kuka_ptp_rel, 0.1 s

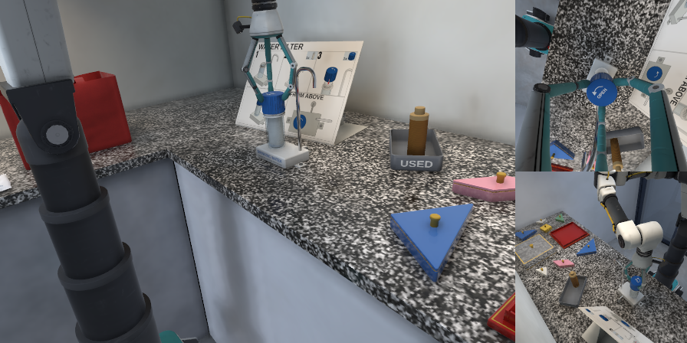R joints 94 23 -105 88 -86 77 -107, 513 1 168, 0 0 -100, 99 -16 0, 51, tips 0 -30 198, 29 15 199, -28 18 199. Torso joints 485. Base. Camera -76 -712 377, 54 74 -41, 78 -62 -10

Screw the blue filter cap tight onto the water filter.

PTP_REL {A1 0.45, A2 -0.22, A3 -0.68, A4 -0.17, A5 0.63, A6 -0.35, A7 11.03}
GRIP(36.1)
SET_middle({middle_x -1.2, middle_y -0.7, middle_z 0.4})
